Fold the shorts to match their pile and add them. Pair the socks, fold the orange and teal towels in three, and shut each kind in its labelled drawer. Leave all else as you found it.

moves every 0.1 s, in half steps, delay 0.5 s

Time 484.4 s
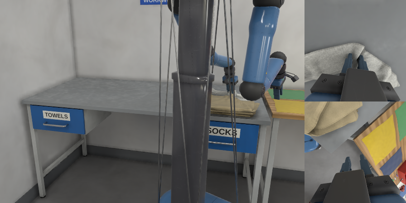C517 R670601608527591532558458570030e606570531 L642629728519596523577500436021e579546660

hold
hold
L497512500500500503495
L496510498500500503495
L497510497
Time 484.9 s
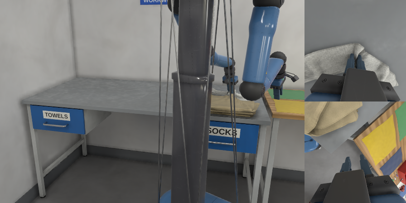C517 R670601608527591532558458570030e606570531 L642629728519596522577500436010e579546660

hold
hold
hold
hold
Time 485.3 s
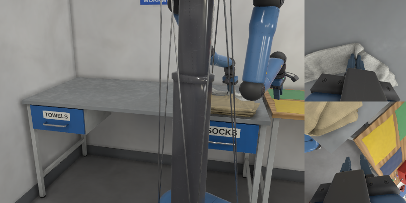C517 R670601608527591532558458570030e606570531 L642629728519596523577500436006e579546660

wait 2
L499490498
L496476498
L497458500499500498500
L499444498
L499434498
L499432498502500499500
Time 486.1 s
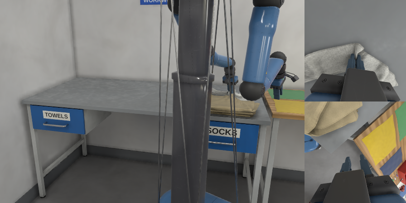C517 R670601608527591532558458570030e606570531 L642629728519596523577500436006e579546660

L499434498
L497436500502500499500
L496436498503500497500
L496434495503500497500
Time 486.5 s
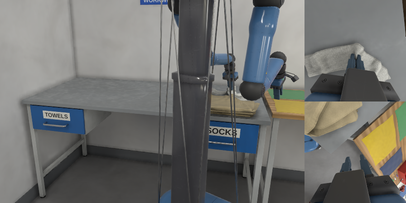C517 R671601609527591532558458570030e606570531 L641621728519596522577500436006e576550657

L495436494
L495438494503500497500
L495440494505500496500
L492442491506500495500
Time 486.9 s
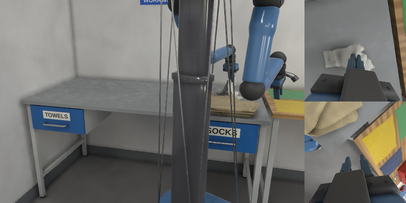C517 R671601609527591532558458570030e606570531 L641606727520595523577499436006e574552655

L487442487508500494500
L483442483508500494500
L479442478508500494500
L478444474508500494500
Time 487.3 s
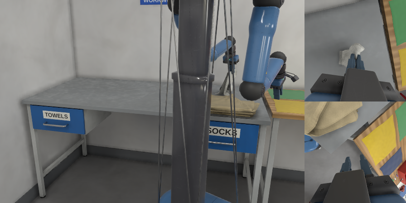C517 R671601609527591532558458570030e606570531 L640591726522594526577499436006e573553654

L475446469508500494500
L473448470506500495500
L478460477505500496500
L486474483503500497500
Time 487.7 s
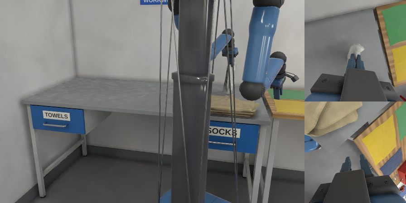C517 R671601609527591532558458570030e606570531 L637578723526591531577499436006e571556652

L492488491502500499500
hold
hold
hold
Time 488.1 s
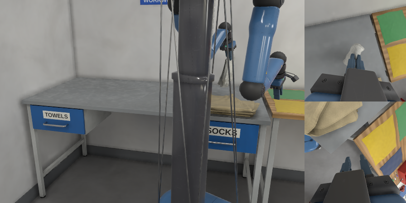C517 R671601609527591532558458570030e606570531 L632567718530588536577499436006e567559648

hold
L500498500
hold
hold
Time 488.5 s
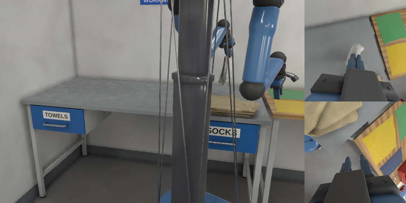C517 R670601609527591532558458570030e606570531 L629562715532587538577499436006e566560647

hold
hold
hold
hold
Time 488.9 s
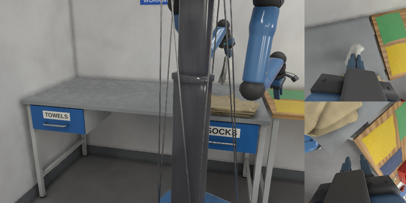C517 R671601609527591532558458570030e606570531 L629562715532587538577499436006e566560647

hold
hold
hold
L494488489503500497500
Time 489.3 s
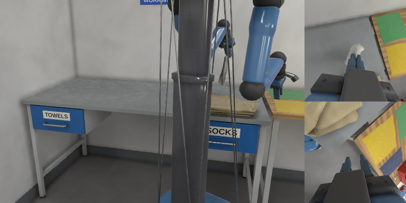C517 R671601609527591532558458570030e606570531 L629562715532587538577499436006e567560647

L485476479506500495500
L476470465511500494500
L472472453512500493500
L471482449509500492500
L470494447506500495500
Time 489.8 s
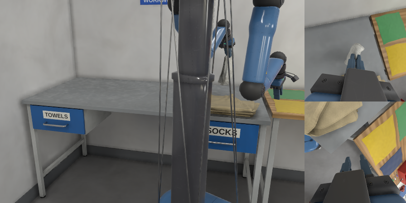C517 R671601609527591532558458570030e606570531 L629562715532587538577499436006e567560647

L471500446505500496500
L470500444505500496500
L470498442505500496500
L472498440505500496500
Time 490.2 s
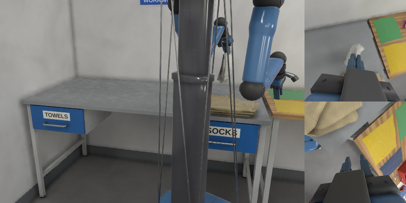C517 R671601609527591532558458570030e606570531 L624556706537582544577500436006e562563641

L476500452503500497500
L485500469502500499500
L493500485
L499500496
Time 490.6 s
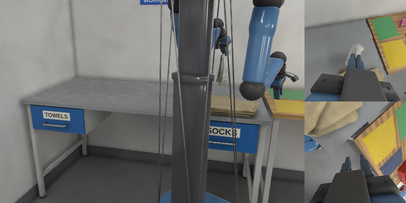C517 R671601609527591532558458570030e606570531 L617556694539579548577500436006e555568632

hold
hold
hold
hold
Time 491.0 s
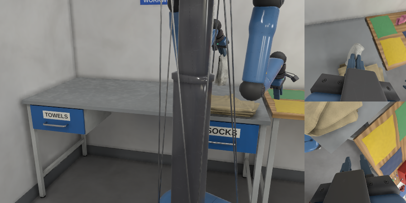C517 R670601608527591532558458570030e606570531 L613556684541577550577500436006e547571624

hold
B498500500
B490500500
B478500500
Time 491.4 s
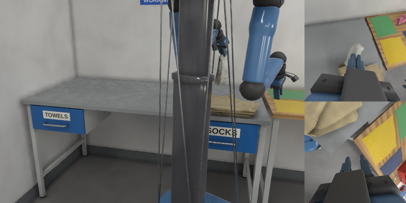C517 R671601609527591532558458570030e606570531 L613556684541577549577500436006e547571623

B465500500
B455500500
B446500499
B441500499
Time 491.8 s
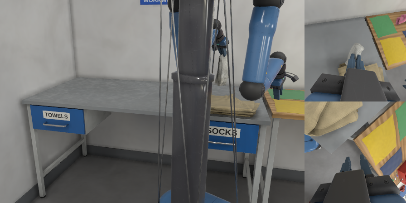C517 R670601608527591532558458570030e605570530 L613556684541577549577500436006e547571623

B438500500
B438500500
B439500499
B443500499
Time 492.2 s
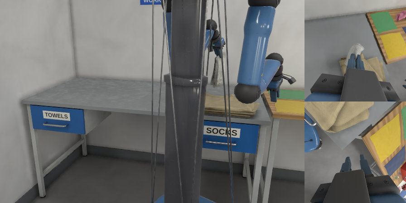C517 R660601596527591532558458570030e597570520 L602556671541577549577500436006e538571613

B450500500
B459500500
B468500500
B480500500
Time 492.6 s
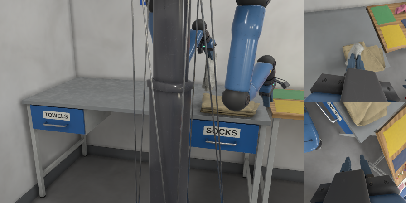C517 R642601573527591532558458569030e579570498 L585556649541577549577500436006e521571591

B492500500
hold
hold
hold
